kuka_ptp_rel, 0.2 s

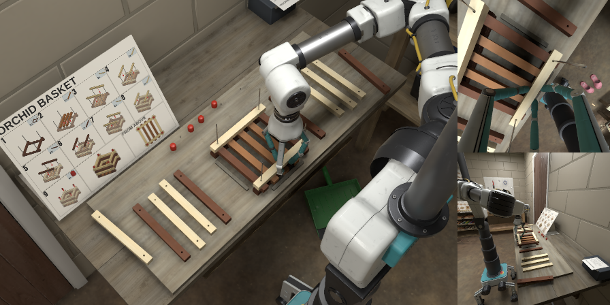R joints 77 54 -98 122 -103 79 69, 336 -157 65, -5 1 -100, -100 -1 5, 28, tips 0 -17 198, 18 13 200, -18 13 200. Torso joints 461. Base. Camera -75 430 1264, 38 -36 -85, -70 -71 -1

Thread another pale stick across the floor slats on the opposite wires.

PTP_REL {A1 -0.01, A2 -0.30, A3 -0.06, A4 -0.08, A5 0.22, A6 0.38, A7 0.20}
GRIP(30.2)
SET_thumb({thumb_x 0.0, thumb_y -1.8, thumb_z 0.2})
SET_index({index_x 2.6, index_y 2.0, index_z 0.4})
SET_middle({middle_x -2.1, middle_y 1.4, middle_z 0.3})
